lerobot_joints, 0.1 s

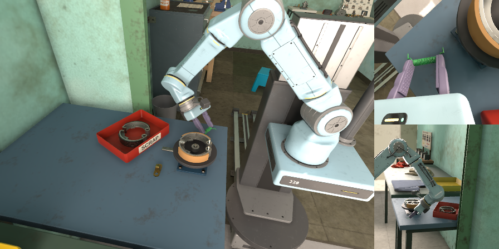R joints 76 41 -20 106 0 95 -23, 124 -389 814, 33 60 -73, 88 -48 0, 40. Torso joints 398. Camera 703 -364 1273, -79 -11 -61, -18 98 6
{"j1.pos": 75.9, "j2.pos": 41.0, "j3.pos": -19.7, "j4.pos": 105.8, "j5.pos": -0.1, "j6.pos": 95.0, "j7.pos": -22.7, "grip.pos": 56, "t1.pos": 398.0}

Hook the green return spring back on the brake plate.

{"j1.pos": 70.4, "j2.pos": 33.4, "j3.pos": -22.1, "j4.pos": 107.0, "j5.pos": -1.9, "j6.pos": 91.5, "j7.pos": -18.2, "grip.pos": 43, "t1.pos": 398.1}
